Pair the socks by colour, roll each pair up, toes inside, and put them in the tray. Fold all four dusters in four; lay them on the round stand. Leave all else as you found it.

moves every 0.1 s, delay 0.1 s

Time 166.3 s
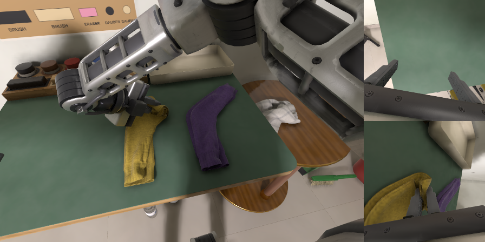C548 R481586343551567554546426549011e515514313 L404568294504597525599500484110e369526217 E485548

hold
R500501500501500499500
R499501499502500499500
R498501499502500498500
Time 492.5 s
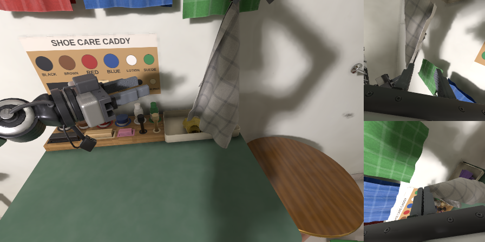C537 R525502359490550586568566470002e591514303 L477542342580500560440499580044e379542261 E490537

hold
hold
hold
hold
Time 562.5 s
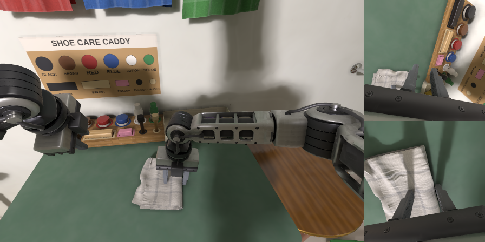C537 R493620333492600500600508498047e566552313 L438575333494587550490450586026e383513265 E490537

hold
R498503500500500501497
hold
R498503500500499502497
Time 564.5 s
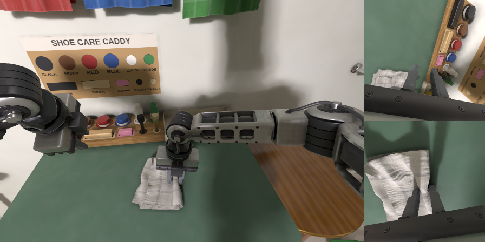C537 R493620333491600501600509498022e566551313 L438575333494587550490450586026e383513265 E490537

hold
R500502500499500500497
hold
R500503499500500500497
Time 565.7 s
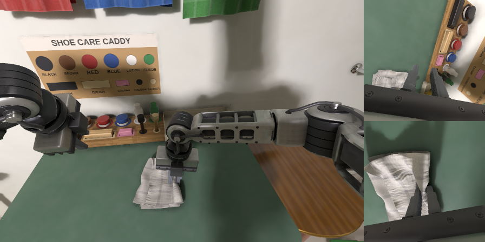C537 R493620333490599501599510498013e566551313 L438575333494587550490450586026e384513265 E490537

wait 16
R501501500499500499497
R501499500499500499497
R501497500500500499497
R500496499500500500497
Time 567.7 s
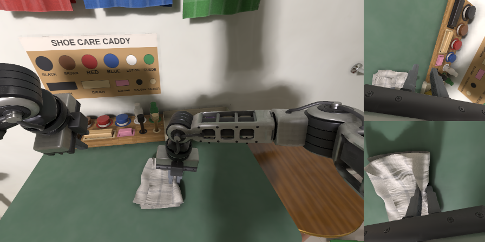C537 R493619333490600500600510498012e566551313 L438575333494587550490450586026e384513265 E490537

R499495500500500500497
R499495500
R499497500
hold
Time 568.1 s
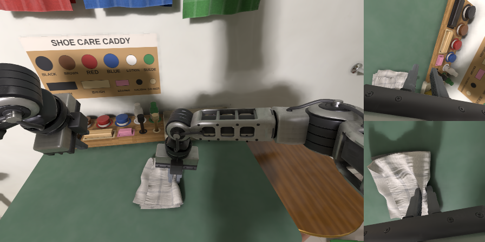C537 R493617333490600500600510498012e566550313 L438575333494587550490450586026e383513265 E490537

hold
hold
R498495500
R497489500
R496483500
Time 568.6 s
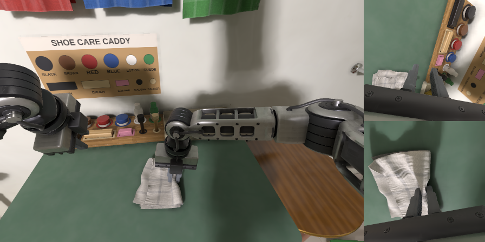C537 R492616333490600500600510498012e566549313 L438575333494587550490450586026e383513265 E490537

R496478500501500501500
R497474500501502501500
R499472500501503501500
R502473500501504501500
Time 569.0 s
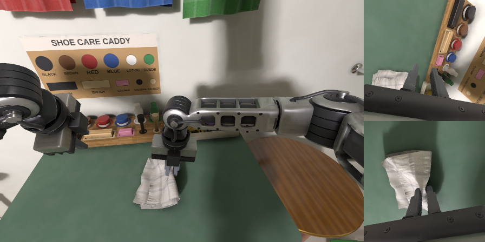C537 R491607333489599501599511497012e566545314 L438575333494587550490450586026e383513265 E490537

R504473501501505501500
R506473501501506501500
R507473500501506502500
R509475500501505501500
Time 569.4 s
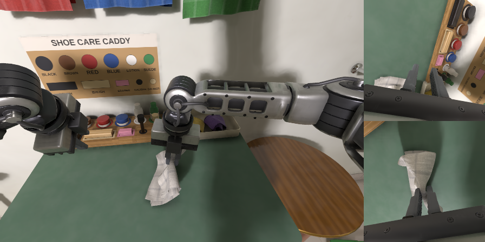C537 R492595333488599504599512490012e569540314 L438575333494587550490450586026e383513265 E490537

R509478501500505501500
R508483501500504501500
R506488501
R504494500500501500500
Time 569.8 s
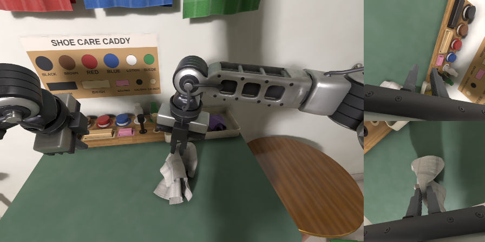C537 R496585333486599506597515483012e574535313 L438575333494587550490450586026e383513265 E490537

R501498500
hold
hold
hold
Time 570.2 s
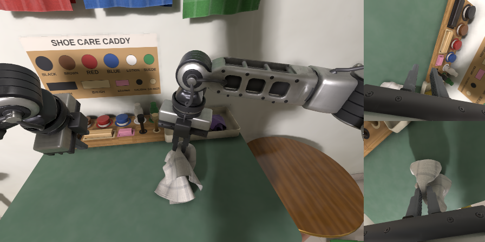C537 R497584333486599506597515482012e574535313 L438575333494587550490450586026e384513265 E490537

hold
hold
hold
hold
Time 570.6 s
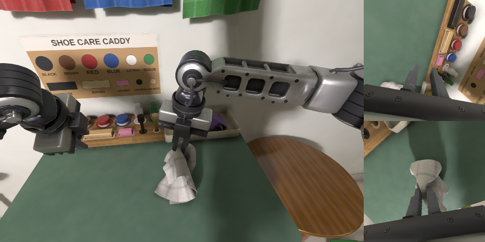C537 R497584333486599506597515482012e574535313 L438575333494587550490450586026e384513265 E490537

hold
hold
hold
hold
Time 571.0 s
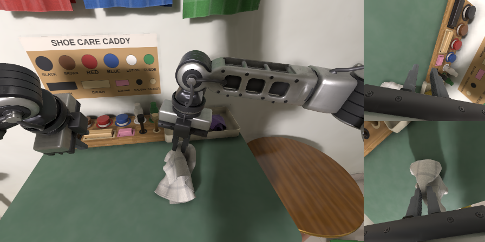C537 R497584333486599506597515482012e574535313 L438575333494587550490450586026e383513265 E490537

hold
hold
hold
R500497500501500501500 L502500499501500498534
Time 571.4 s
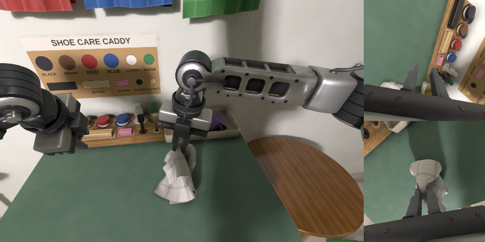C537 R497584333486599506597515482012e574535313 L438575333494587550490450586026e383513265 E490537

R500494500502500502500 L503501497501499495500
R500491500503499503500 L504501496501499492500e494502492
R500489500503499503500 L505501495501498489500
R500487500503499504500 L506501494501498488500
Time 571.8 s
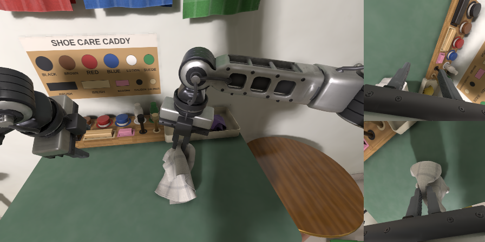C537 R497581333483598509597518484012e576534313 L439576332501586551484450585060e382514263 E490537

R500487500503498504500 L506501494501498487500
R500487500504498504500 L507501494501498487500
R500486500504499504500 L507501494501499487500
R500486500504499505500 L506501494502499487500
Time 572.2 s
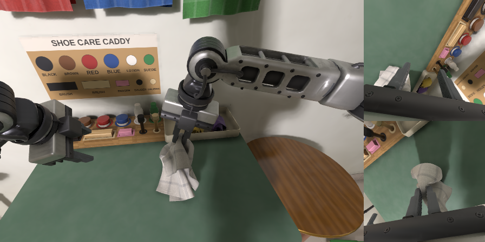C537 R497575333476596515596526487012e580532311 L442576329518583552471454584060e377519256 E490537

R500487500504499505500 L506500494502498487500
R500487500503498504500 L507501494501498487500
R500486500503498504500 L506500495501498487500
R500486500504499504497 L506500494502498487500
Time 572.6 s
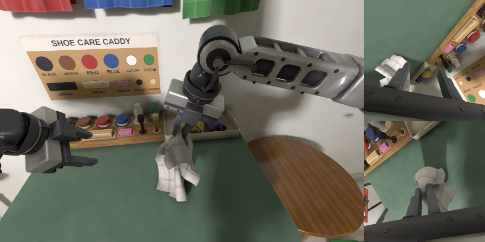C537 R497570333470594518594532490012e582532310 L445577327531578554461458582060e374522251 E490537

R500486500504499504500 L506500494502499487500
R500487500504498504500e508494496 L506501494501499487500
R500487500504498504500 L506500494501498487500
R500486500503499505500 L506500494501498487500
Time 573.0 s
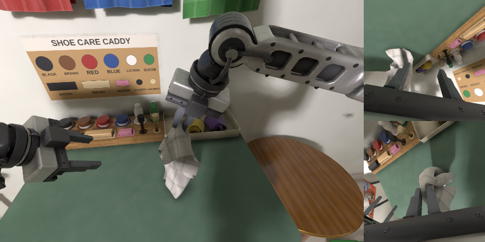C537 R497563333463590524592539495012e586529308 L448576324545568557450466580060e371527243 E490537

R500486500503499505500 L506500494501498488500
R500486500504498504500 L506500494502498488500
R500486500504498504500 L506499494502499487500
R500486500504499504500 L505499494501499487500
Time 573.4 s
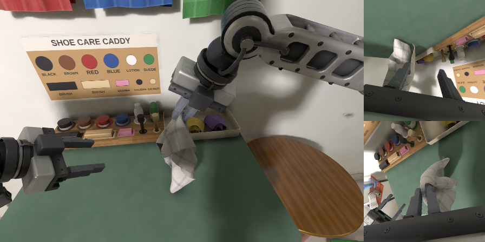C537 R497557333458586527590544499012e589529307 L450576321554559560443473578060e370530239 E490537

R500486500504499504500 L505500494501498487500
R500486500503499505500 L506500494501498487500
R500486500503499505500 L506499494501498487500
R500487500504498504500 L505499494502498487500
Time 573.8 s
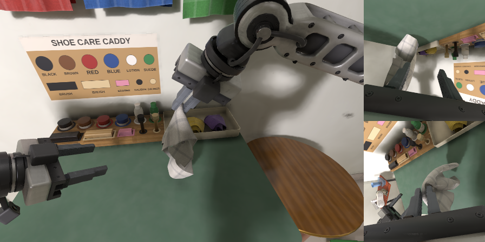C537 R497551333451582531586550503012e591528305 L452576319563546562437484576060e369533235 E490537

R500486499504498504500 L505499494502499487500
R500486499503499504500 L505499495501499488500
R500488500503499504500 L504500496501498489500
R500490500503499503500 L503500496501498491500
